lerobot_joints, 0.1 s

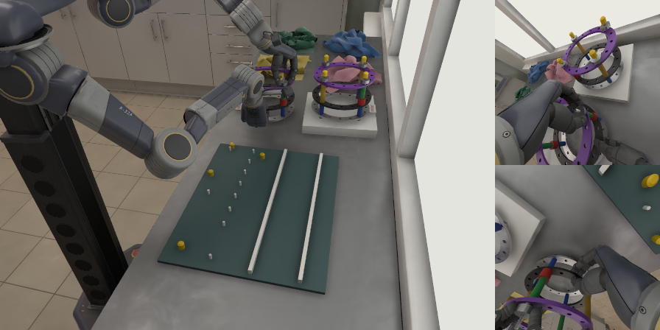R joints -4 53 -63 66 61 -63 153, 495 211 52, 12 94 -31, -4 -31 -95, 0, tips 14 39 123, 23 54 125, 6 53 126, -10 43 56, -22 42 51. L joints 41 101 -106 96 61 -74 98, 554 235 138, 0 0 -100, -82 -57 0, 19, tips 16 -29 125, 24 -63 126, 6 -63 125, -10 -40 60, -21 -40 54. Torso joints 659. Base. Camera 548 -823 641, -9 78 -62, 100 8 -4
{"right_j1.pos": -4.1, "right_j2.pos": 53.0, "right_j3.pos": -63.1, "right_j4.pos": 65.7, "right_j5.pos": 60.8, "right_j6.pos": -62.8, "right_j7.pos": 152.6, "right_grip.pos": 0, "right_thumb_x.pos": 14.5, "right_thumb_y.pos": 39.2, "right_thumb_z.pos": 123.4, "right_index_x.pos": 23.0, "right_index_y.pos": 53.5, "right_index_z.pos": 125.2, "right_middle_x.pos": 6.0, "right_middle_y.pos": 52.5, "right_middle_z.pos": 125.7, "right_ring_x.pos": -10.0, "right_ring_y.pos": 43.5, "right_ring_z.pos": 55.6, "right_little_x.pos": -22.0, "right_little_y.pos": 41.7, "right_little_z.pos": 50.6, "left_j1.pos": 41.3, "left_j2.pos": 101.4, "left_j3.pos": -106.5, "left_j4.pos": 96.1, "left_j5.pos": 61.5, "left_j6.pos": -74.1, "left_j7.pos": 97.9, "left_grip.pos": 19, "left_thumb_x.pos": 16.4, "left_thumb_y.pos": -29.2, "left_thumb_z.pos": 124.5, "left_index_x.pos": 23.7, "left_index_y.pos": -62.9, "left_index_z.pos": 125.6, "left_middle_x.pos": 5.6, "left_middle_y.pos": -62.9, "left_middle_z.pos": 125.5, "left_ring_x.pos": -9.6, "left_ring_y.pos": -40.2, "left_ring_z.pos": 59.9, "left_little_x.pos": -20.9, "left_little_y.pos": -40.3, "left_little_z.pos": 54.4, "t1.pos": 659.4, "forward.pos": 0.0, "left.pos": 0.0, "turn_left.pos": 0.0}

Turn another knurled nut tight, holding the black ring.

{"right_j1.pos": -4.2, "right_j2.pos": 53.2, "right_j3.pos": -63.1, "right_j4.pos": 65.6, "right_j5.pos": 60.9, "right_j6.pos": -63.0, "right_j7.pos": 152.7, "right_grip.pos": 0, "right_thumb_x.pos": 15.7, "right_thumb_y.pos": 64.2, "right_thumb_z.pos": 112.2, "right_index_x.pos": 21.9, "right_index_y.pos": 44.6, "right_index_z.pos": 122.0, "right_middle_x.pos": 4.0, "right_middle_y.pos": 28.1, "right_middle_z.pos": 107.3, "right_ring_x.pos": -10.3, "right_ring_y.pos": 42.9, "right_ring_z.pos": 55.8, "right_little_x.pos": -21.7, "right_little_y.pos": 41.6, "right_little_z.pos": 50.5, "left_j1.pos": 51.1, "left_j2.pos": 99.0, "left_j3.pos": -103.7, "left_j4.pos": 99.1, "left_j5.pos": 61.1, "left_j6.pos": -58.0, "left_j7.pos": 70.7, "left_grip.pos": 4, "left_thumb_x.pos": 15.3, "left_thumb_y.pos": -38.2, "left_thumb_z.pos": 122.2, "left_index_x.pos": 23.1, "left_index_y.pos": -59.3, "left_index_z.pos": 124.7, "left_middle_x.pos": 5.6, "left_middle_y.pos": -59.8, "left_middle_z.pos": 124.5, "left_ring_x.pos": -9.6, "left_ring_y.pos": -41.2, "left_ring_z.pos": 58.6, "left_little_x.pos": -20.9, "left_little_y.pos": -40.1, "left_little_z.pos": 53.0, "t1.pos": 659.4, "forward.pos": 0.0, "left.pos": 0.0, "turn_left.pos": 0.0}
